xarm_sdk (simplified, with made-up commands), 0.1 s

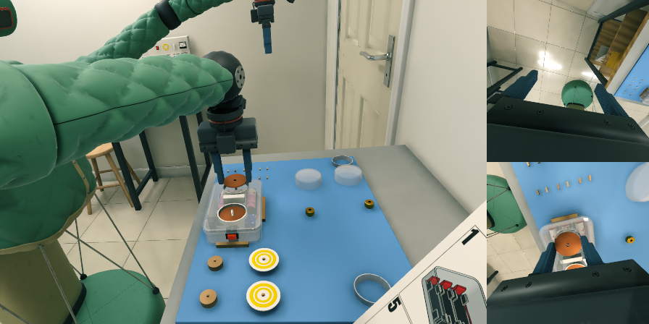R 663 -160 78, 0 0 -100, 100 -2 0, 48. L 762 339 258, 0 0 -100, 0 -100 0, 110. Base. Camera 737 -693 402, -9 87 -48, 99 4 -11
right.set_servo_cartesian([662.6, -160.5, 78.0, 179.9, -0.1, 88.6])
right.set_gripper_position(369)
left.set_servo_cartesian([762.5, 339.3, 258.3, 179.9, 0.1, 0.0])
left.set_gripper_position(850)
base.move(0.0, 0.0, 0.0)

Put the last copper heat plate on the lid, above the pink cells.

right.set_servo_cartesian([662.9, -162.0, 78.0, 179.9, -0.1, 88.6])
right.set_gripper_position(292)
left.set_servo_cartesian([762.4, 339.2, 258.3, 180.0, 0.1, 0.0])
